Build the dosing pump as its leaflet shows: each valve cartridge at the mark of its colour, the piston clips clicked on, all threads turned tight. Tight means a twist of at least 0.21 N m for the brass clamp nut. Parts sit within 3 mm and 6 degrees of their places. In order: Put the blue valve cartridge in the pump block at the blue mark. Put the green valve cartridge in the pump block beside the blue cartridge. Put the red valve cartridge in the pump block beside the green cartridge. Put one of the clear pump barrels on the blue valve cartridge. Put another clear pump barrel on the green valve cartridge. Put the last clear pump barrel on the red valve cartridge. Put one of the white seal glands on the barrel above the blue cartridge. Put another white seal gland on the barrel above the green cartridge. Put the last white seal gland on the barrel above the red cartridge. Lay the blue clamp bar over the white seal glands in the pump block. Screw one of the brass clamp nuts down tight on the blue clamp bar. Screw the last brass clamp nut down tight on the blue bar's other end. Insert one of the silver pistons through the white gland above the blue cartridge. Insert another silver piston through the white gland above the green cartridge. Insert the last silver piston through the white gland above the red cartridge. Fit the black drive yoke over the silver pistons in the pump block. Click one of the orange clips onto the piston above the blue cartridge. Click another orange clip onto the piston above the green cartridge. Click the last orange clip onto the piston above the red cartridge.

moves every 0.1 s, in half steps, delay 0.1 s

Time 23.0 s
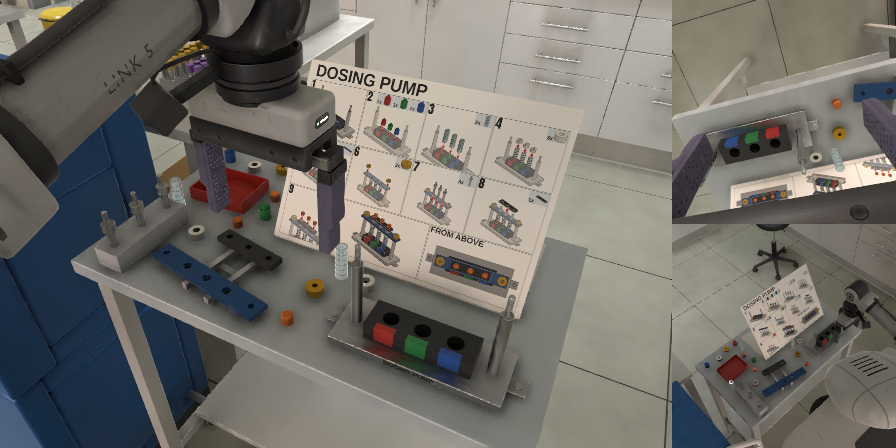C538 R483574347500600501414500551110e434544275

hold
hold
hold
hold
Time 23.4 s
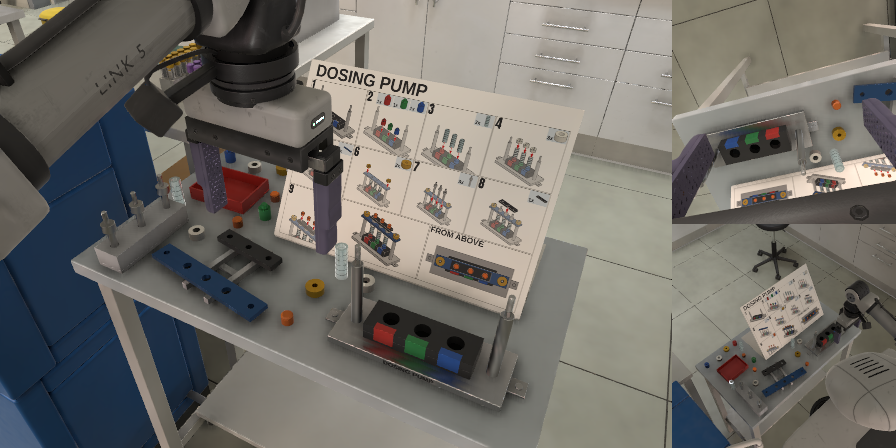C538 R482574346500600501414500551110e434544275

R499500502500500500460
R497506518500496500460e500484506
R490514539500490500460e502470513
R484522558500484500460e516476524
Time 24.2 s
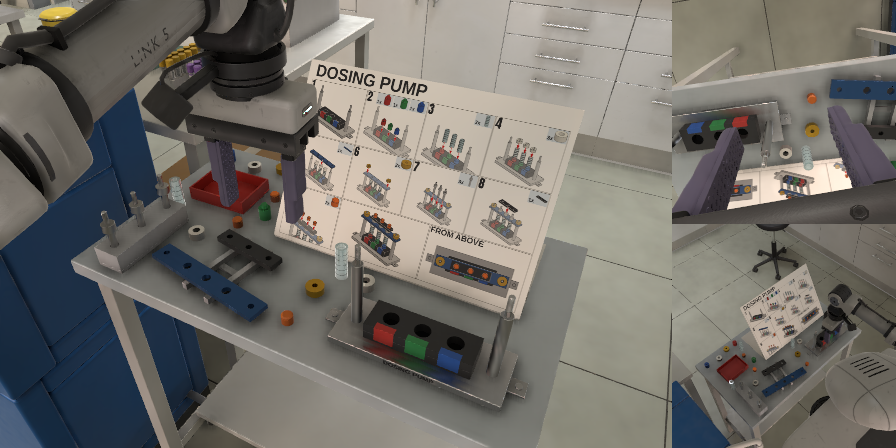C538 R478580362500600501408500539056e440540282

R473538602500468500500
R473538602500468500500
R473538602503468499500
R473536602503468499500e548512582
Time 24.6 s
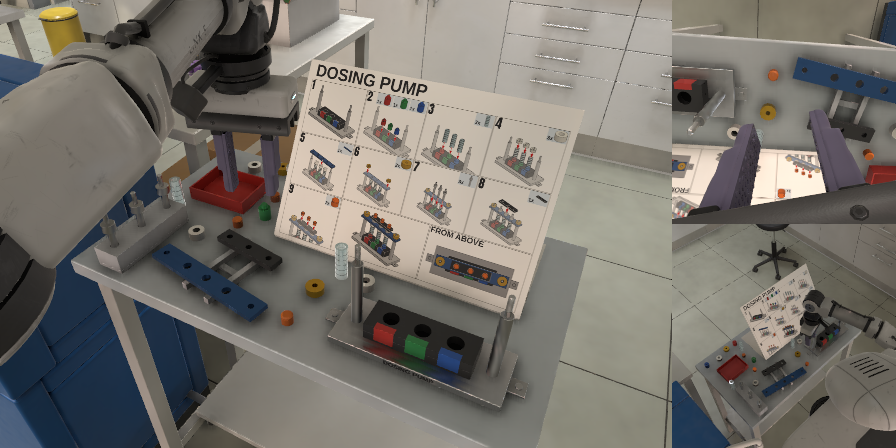C538 R472589386500600500401500515038e454543300

R473538602500466500500e544510587
R473538602500466500500e541512592
R473538602500464500500e536518593
R473536602500464500500e531518597
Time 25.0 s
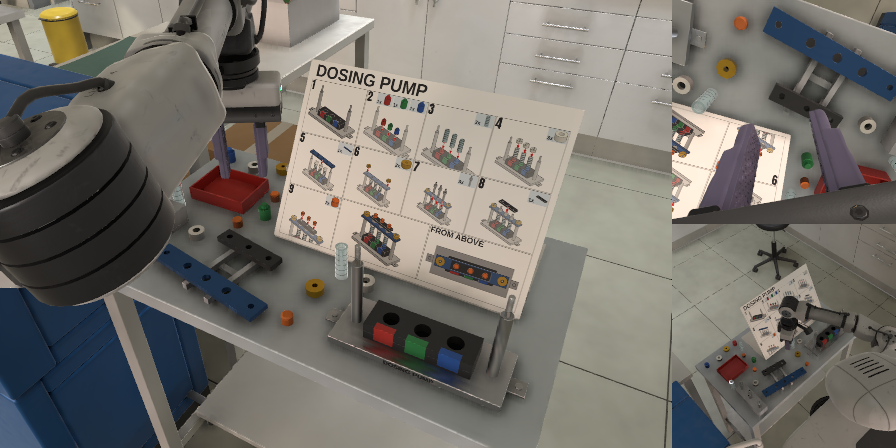C538 R467595404500600500400500494038e461545314

R471536602500464500500e524518597
R471538602502466501500e518520598
R473538602502466501500
R473538602500466500500
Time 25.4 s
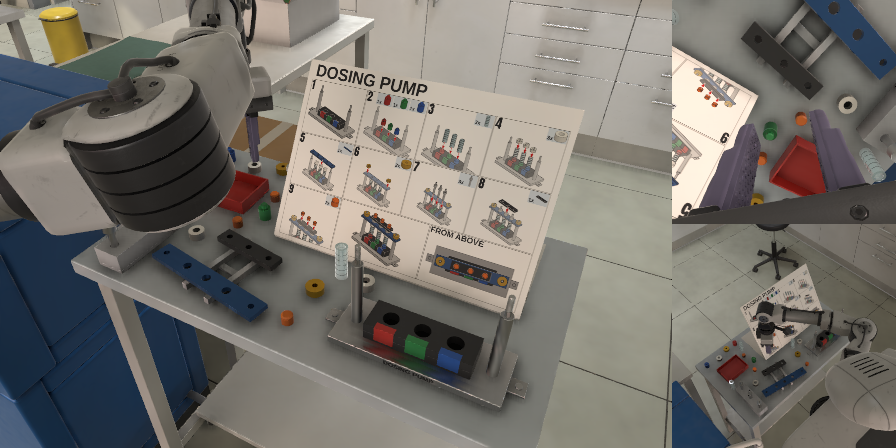C538 R460604428499600500406499466038e467550341

R473538602501464498500
R473538602501466498500
R473536602503466499500
R473536602500466500500
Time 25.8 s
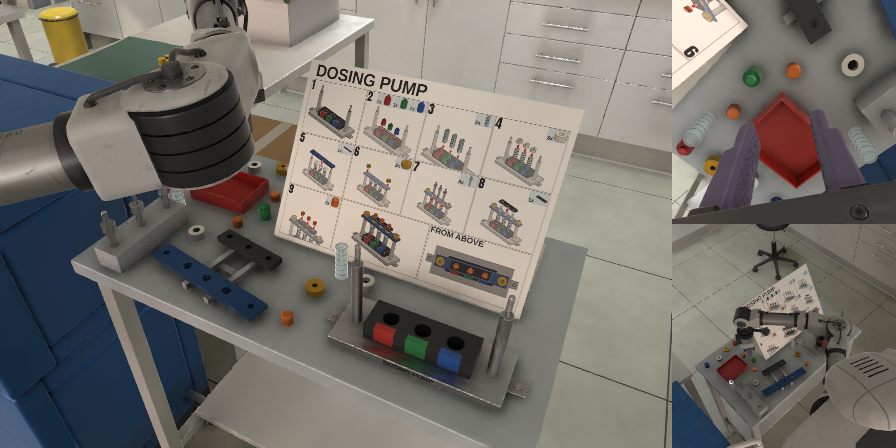C538 R455611447500600500415500447038e467555357

R473536601500468500500
R473538602500470500500
R473538601503470499500
R473536601503470499500
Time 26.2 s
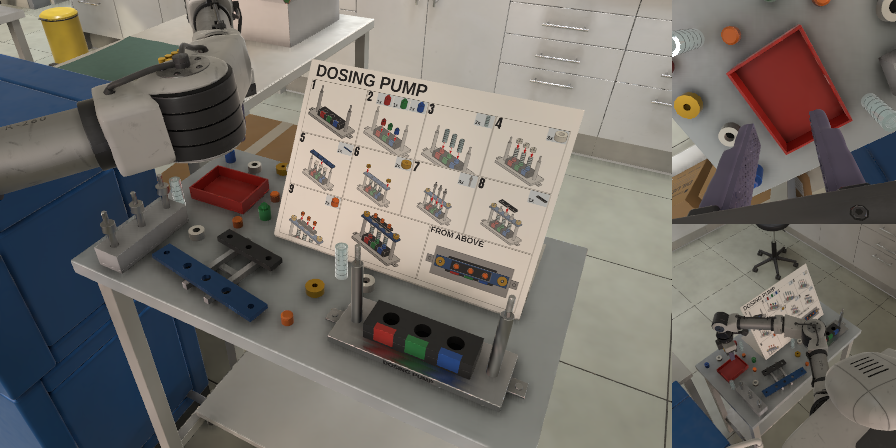C538 R449618468499600499430499429038e461561378

R476534597503472499500
R479530588500476500500
R481526574500482500500e447514571
R487520557501486498500e456508554
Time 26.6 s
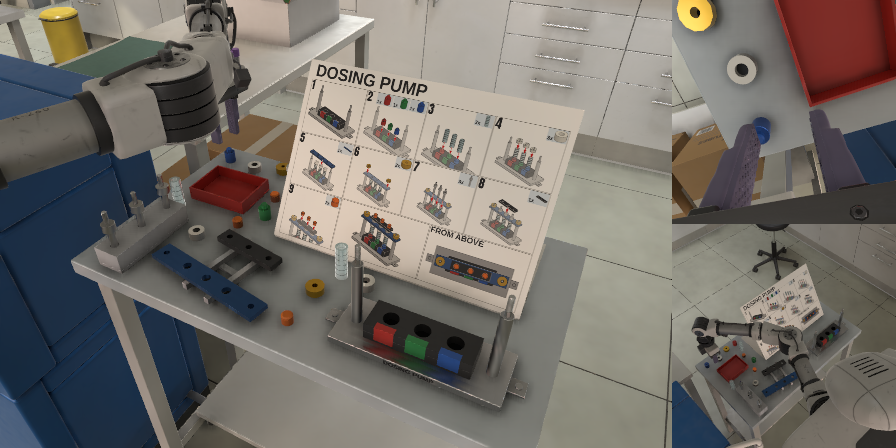C538 R443625487500600499446499416038e450566398

R491514541503490499500e467504538
R497508522
hold
hold
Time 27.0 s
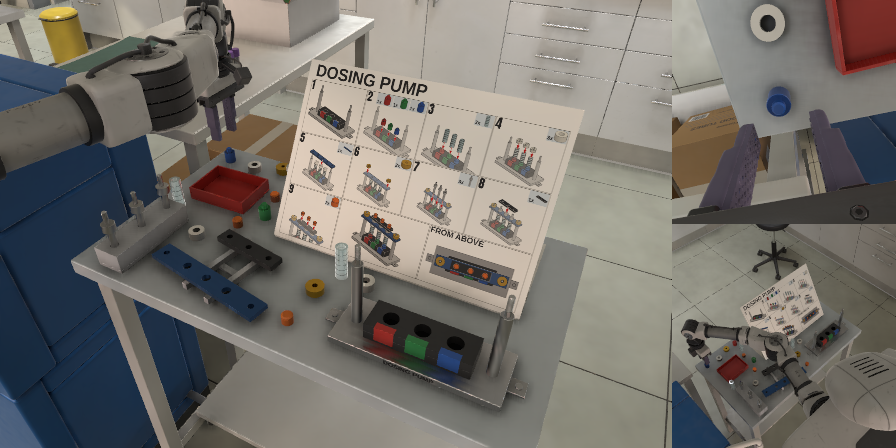C538 R441629497500600500452500412038e442568406

hold
R502516501
R504534501
R504546501
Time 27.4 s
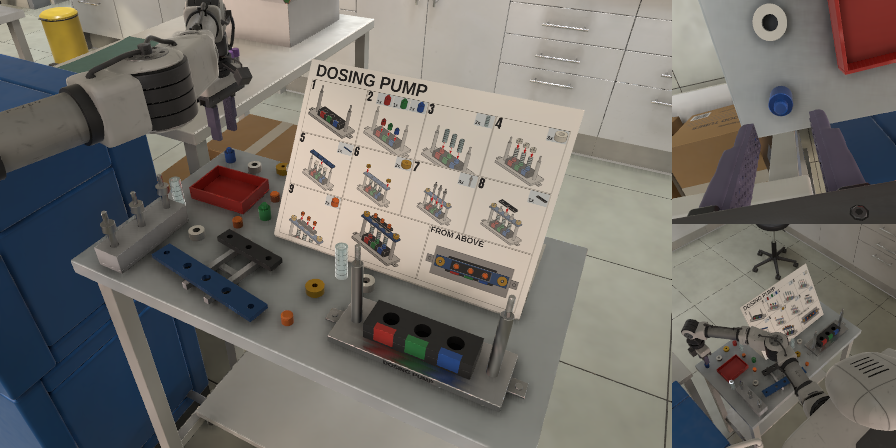C538 R441629497500600500452500412038e442568406

R504544501
R502538501
R500530500500500500475
R500520500
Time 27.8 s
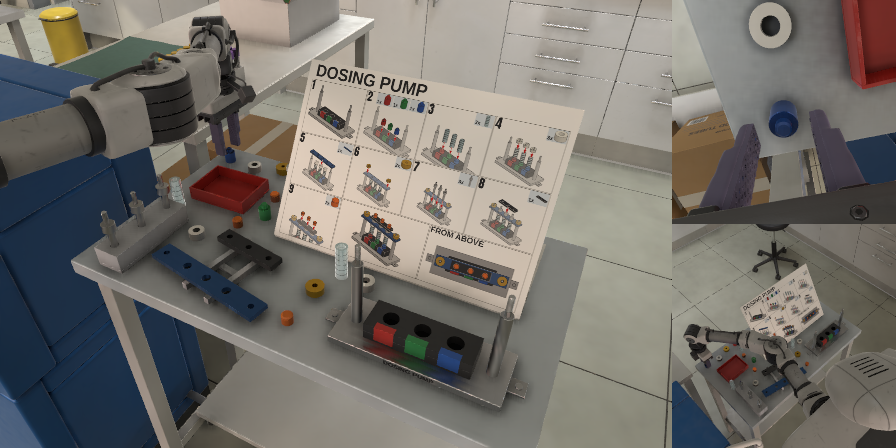C538 R442638497500600500452500412038e442573407

R500510500
R500504500
hold
hold
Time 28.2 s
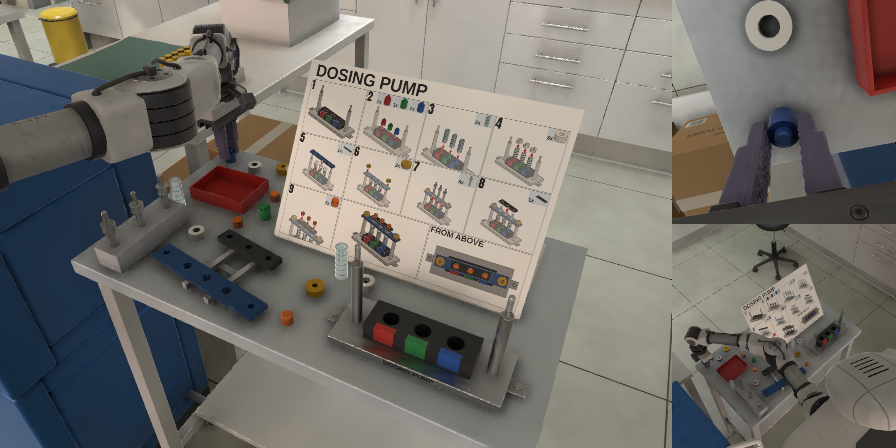C538 R442641497500600500452500412021e441575407

R500486500500500500492
R501470496
R506454481e520470481
R510450459e538466466
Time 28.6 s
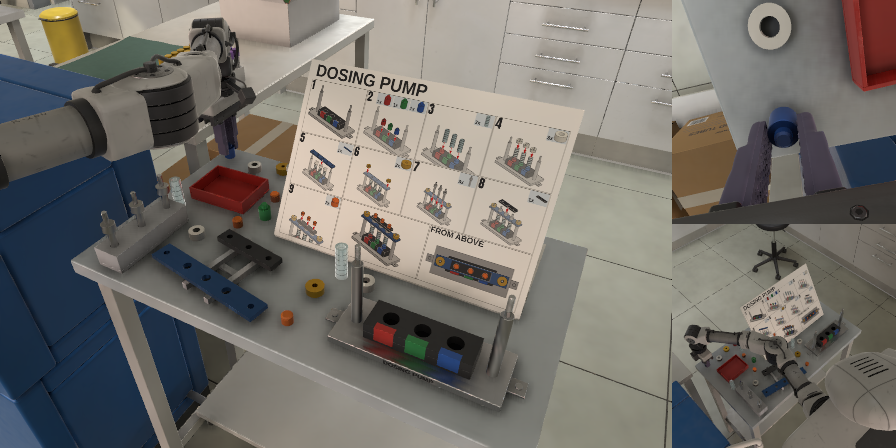C538 R442636496500600500452500412021e443572405

R520450435e557466438
R526458414
R534460404
R538468399
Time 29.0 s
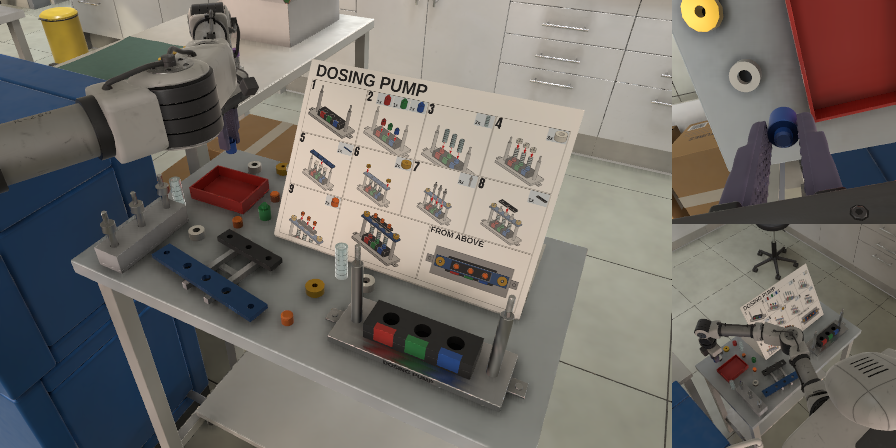C538 R446628482501600501452501412021e452567394

R544474398e548484404
R548478400e541478402
R551480401
R555480402
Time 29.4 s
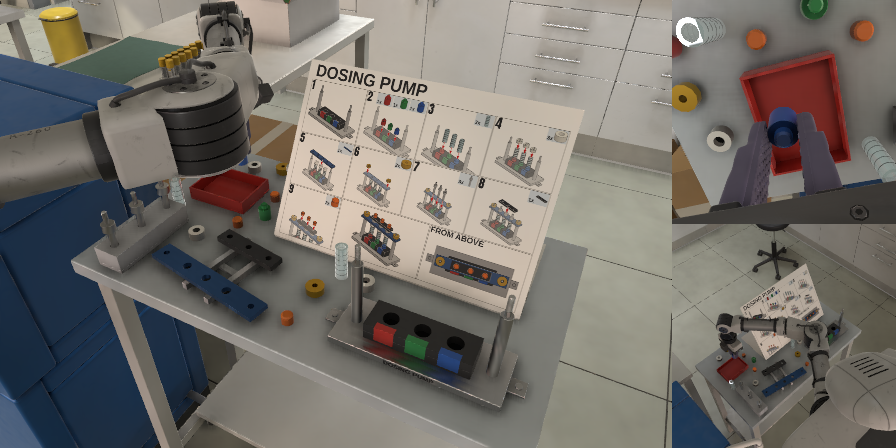C538 R455623461501600500452501412021e463563374

R559484403
R561486404e515492402
R562488406e509488409
R566488409e504492411
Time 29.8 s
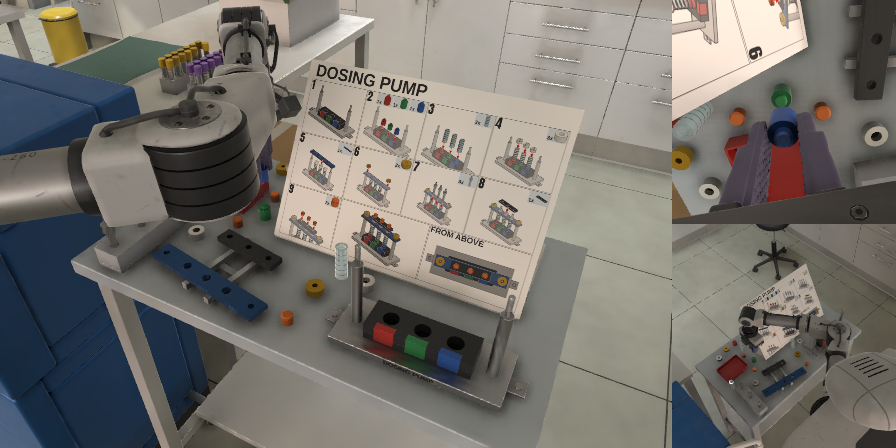C538 R468619442501600500452501412021e468562353

R568490410e501498416
R569492410e497498422
R573492414499500502500e493496427
R574494416e492498437
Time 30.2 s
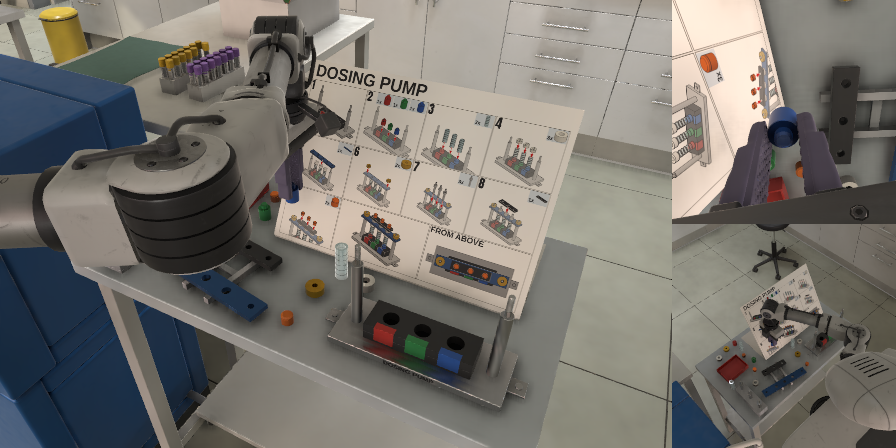C538 R484617421500600500452500412021e468561332

R576494417e490500438
R576496417e489502442
R578498417e488500450
R578500417e490500459
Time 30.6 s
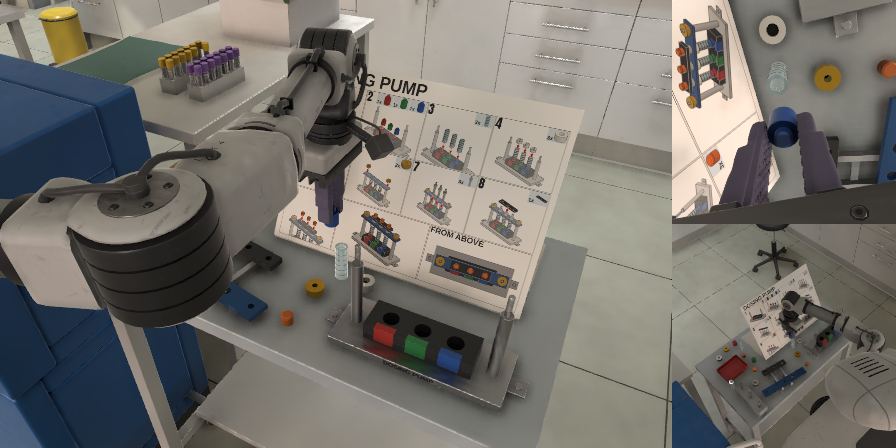C538 R500616404500600500452500412021e466561320

R578502417e490504464
R578502417e492504470
R577502419e491502474
R577506419e492504479
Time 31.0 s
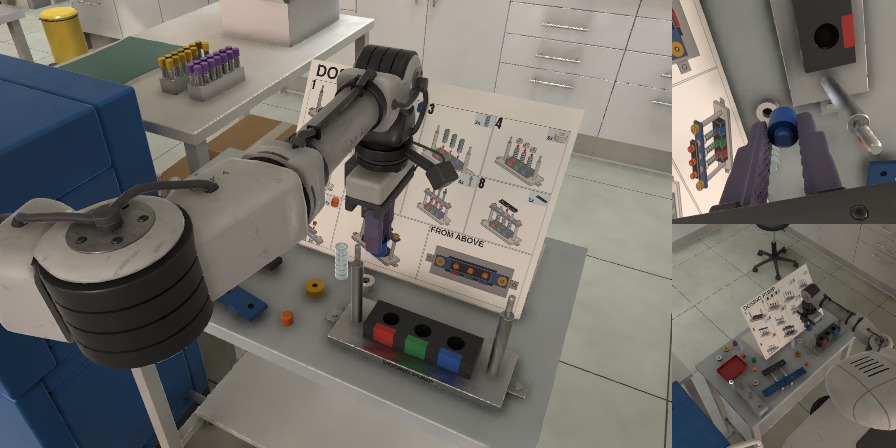C538 R516617387500600500452500412021e464561313

R575506419498500499500e494502486
R571508419e497504491
R560510426e498506493
R549514438
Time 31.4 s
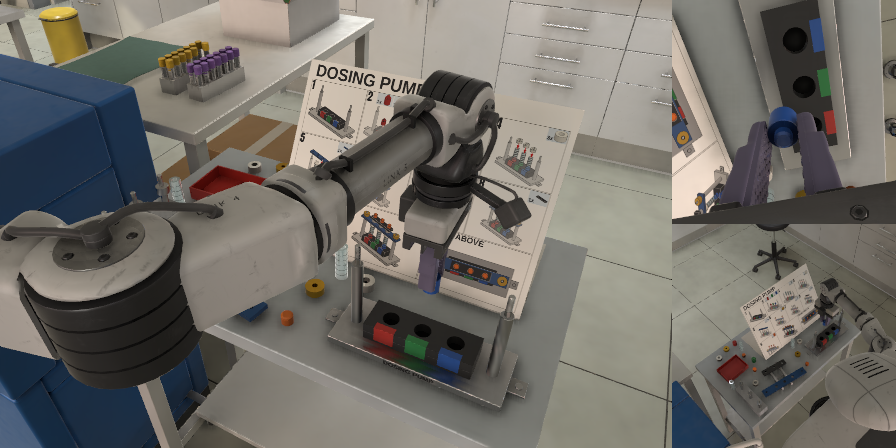C538 R529618372500600500452500412021e463562311

R533520456
R518522474
R507516490
R501506496
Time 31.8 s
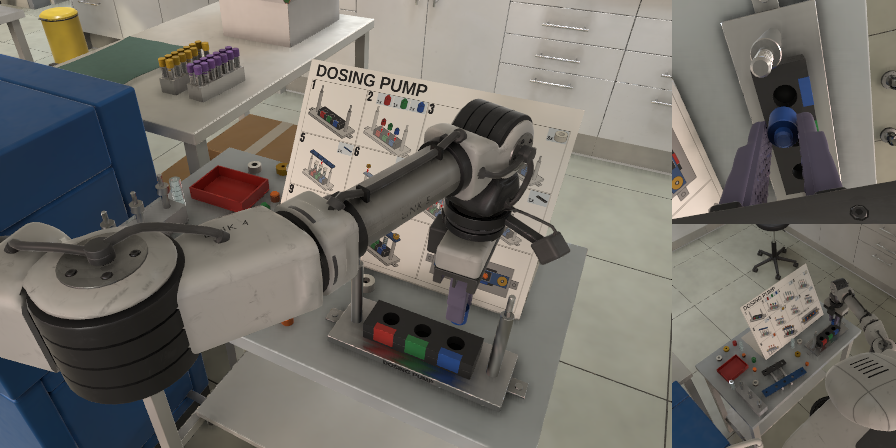C538 R535622364500600500452500412021e463565310

hold
hold
hold
R500512500
R500524500
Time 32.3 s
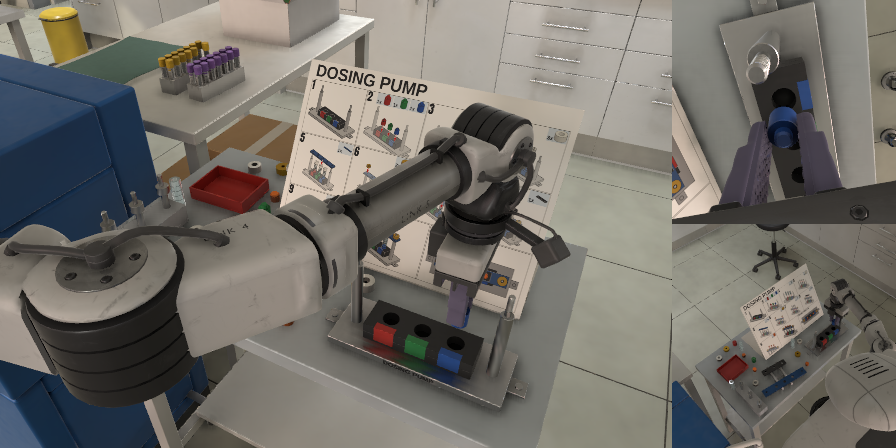C538 R535622364500600500452500412021e463565310

R501532498
R503530499
R501526498
R500522500
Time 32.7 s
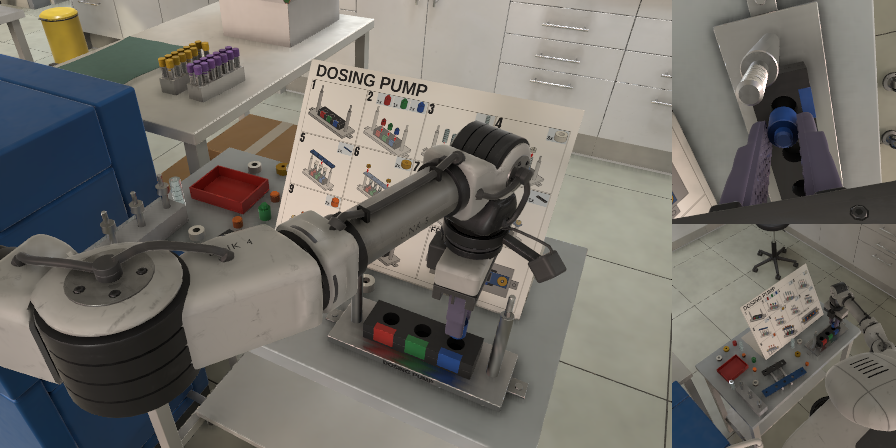C538 R536628364500600500452500412021e463568310

R500518500e500500500
R500514500
R500508500
R500508500
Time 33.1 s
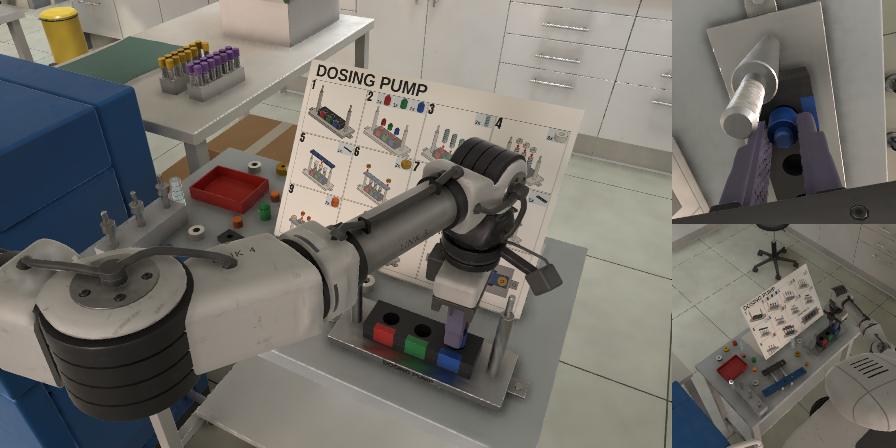C538 R536631364500600500452500412021e463569310

R500506500
hold
hold
R500506500
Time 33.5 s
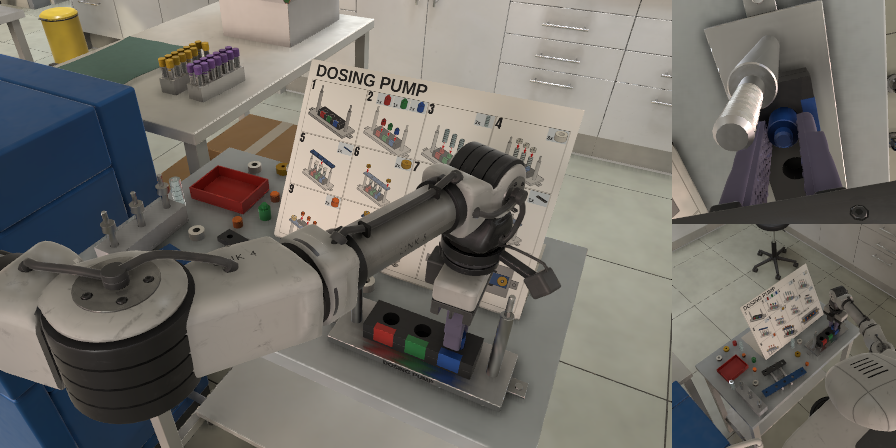C538 R536632364500600500452500412021e463570310

R500512500
R500512500
R500508500500500500510
hold
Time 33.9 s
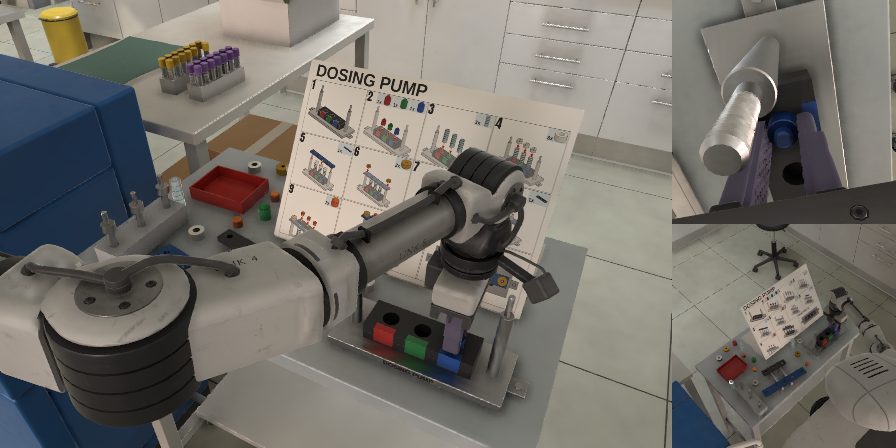C538 R536635364500600500452500412021e463571310

hold
R500502500
hold
hold
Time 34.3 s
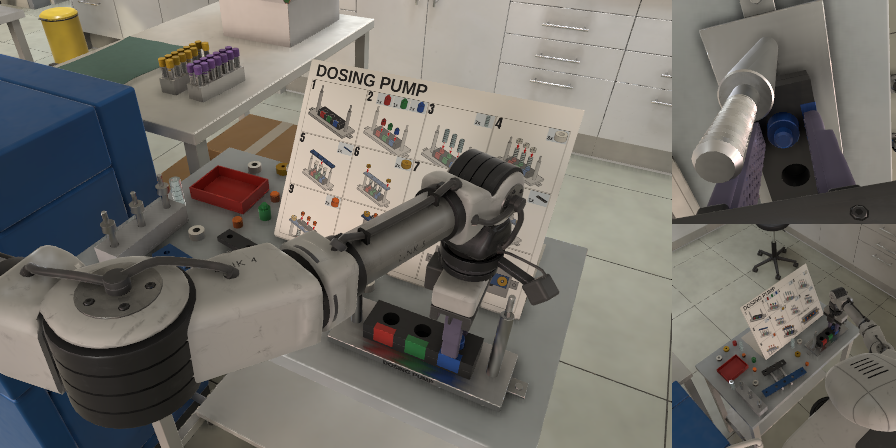C538 R536635364500600500452500412031e463571310

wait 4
R499488502
R497472501500500500508
R485456493
R464454487
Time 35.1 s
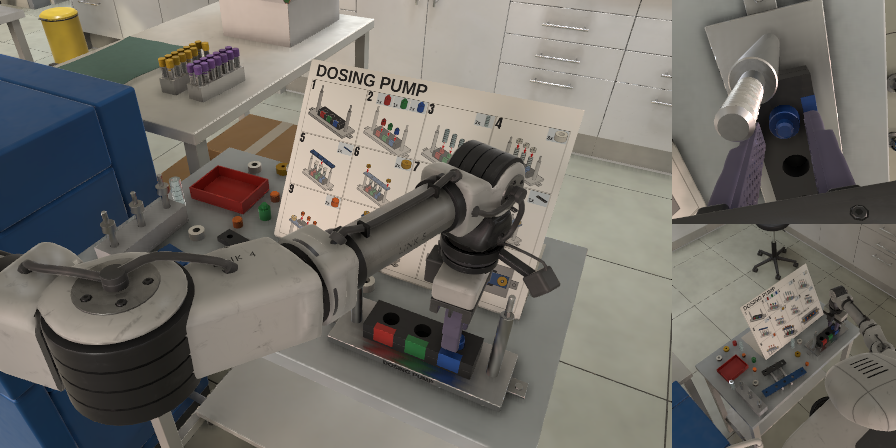C538 R535631364500600500452500412032e463570310

R436460484
R412470487e465480431
R398480498502500501500e459482429
R392486511e465488443
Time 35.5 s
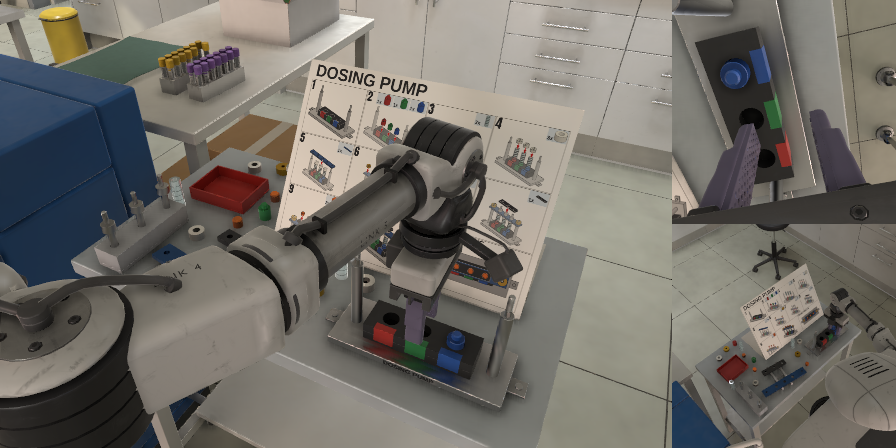C538 R521623361501600499452500412039e458566299

R392494525e476496463
R398494540e486494479
R402502552e495498494
R408502562e506500508
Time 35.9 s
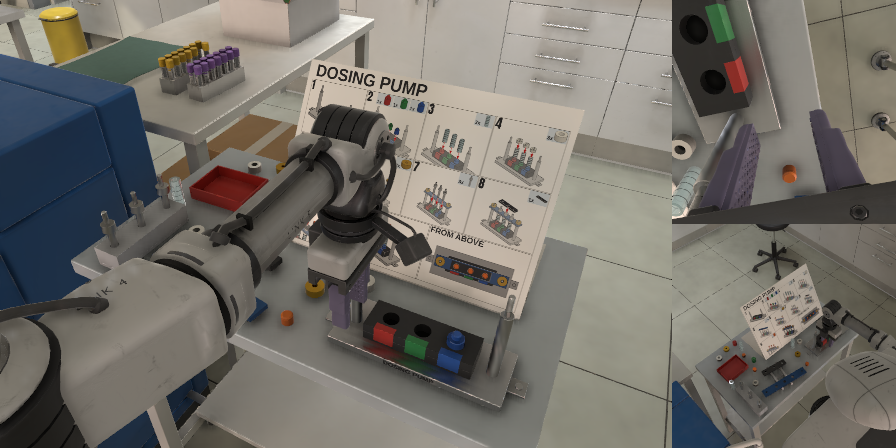C538 R497622368501600500452501412039e452563290

R415506572e518502529
R425504581e527500542
R431510588e534502554
R438508592
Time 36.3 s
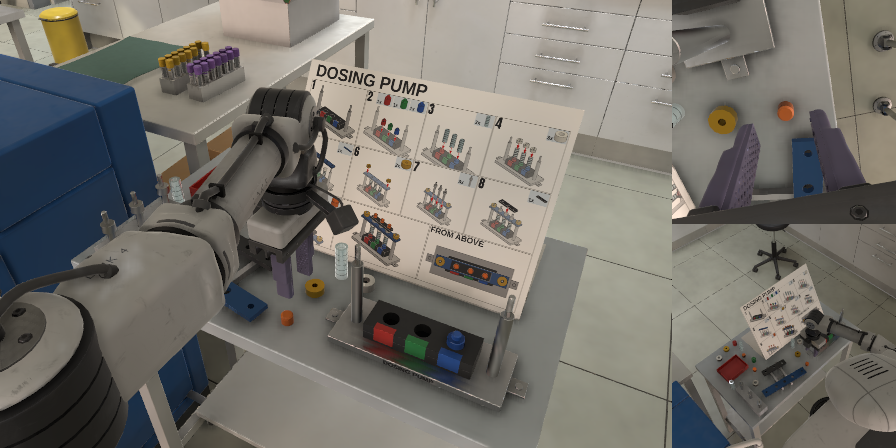C538 R482623382500600500452500412039e455564294

R443510596
R450512600
R460510603e536504595
R466512605e531504595
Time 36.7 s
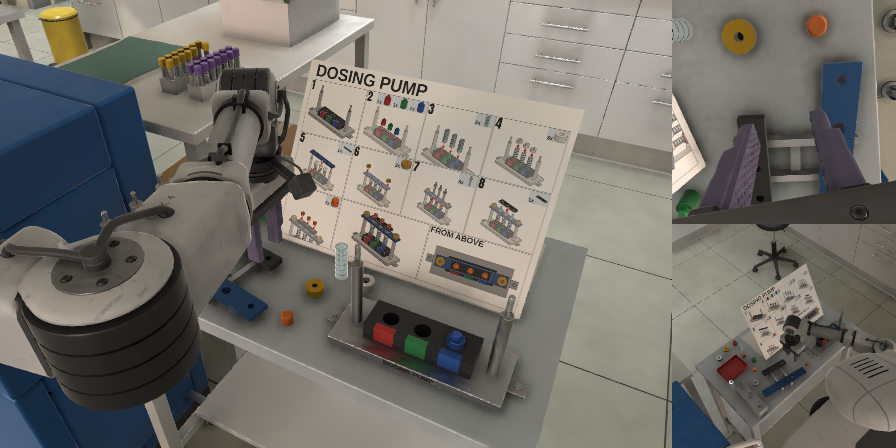C538 R471625402500600500452499412039e462565309

R471510606e526502600
R478510606
R484512606
R491510604
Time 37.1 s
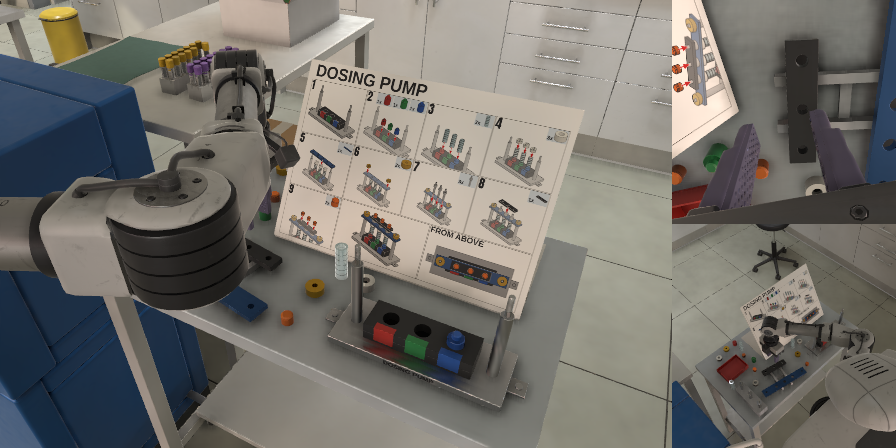C538 R465628426499600499452499412039e468566336

R497508591e501502592
R501506578
R505504560
R504504543
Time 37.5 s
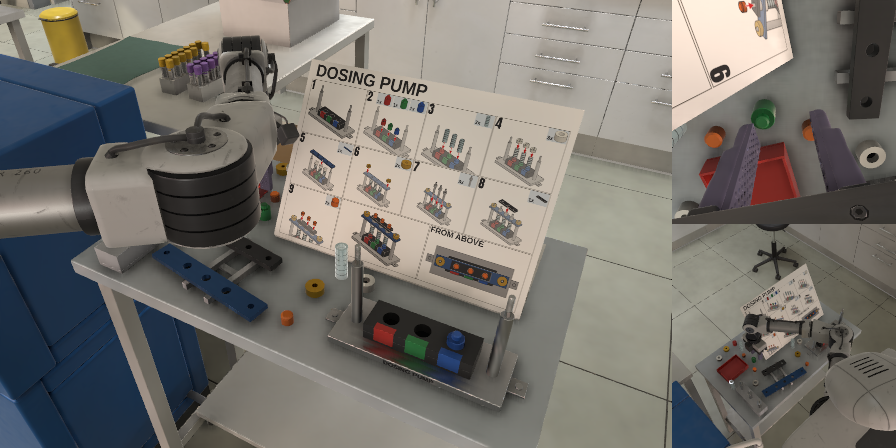C538 R465629442499600500452499412039e468567350

R504500522
R502500507
hold
hold
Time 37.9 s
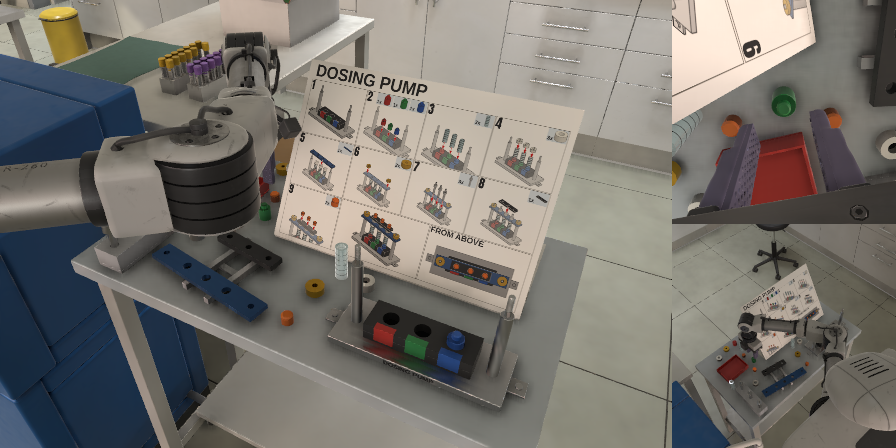C538 R465629446499600500452500412039e468568356

hold
R501514498501502498500
R503530499
R503540499
R503540499
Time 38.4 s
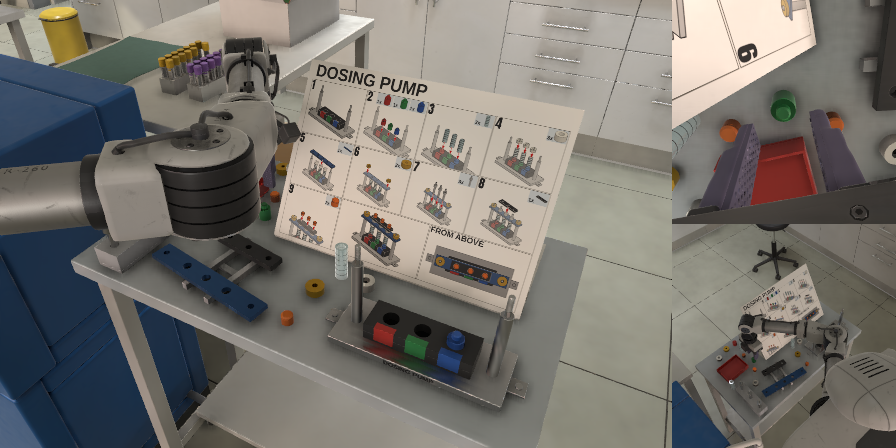C538 R466633446500600500451500413039e468570355

R501536498e499512502
R501528498500500500475
R500518500
R500510500
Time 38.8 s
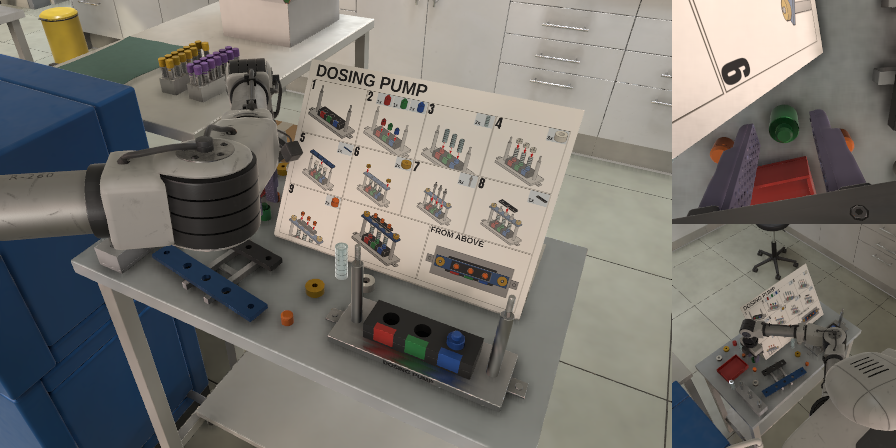C538 R466639445500600500451500413039e468572355

hold
hold
hold
hold
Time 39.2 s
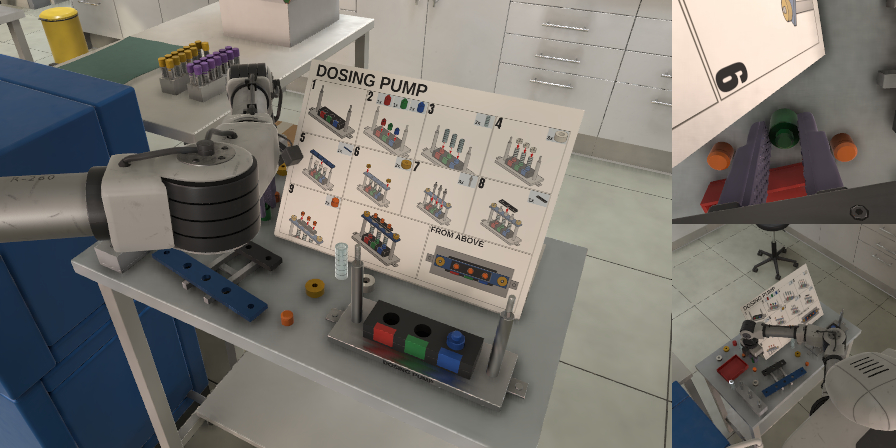C538 R466641445500600500451500413021e468573355

hold
R500500500500500500492
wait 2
R500486500
R499472496500504500500
R500460481500512500500
R501456463500520500500
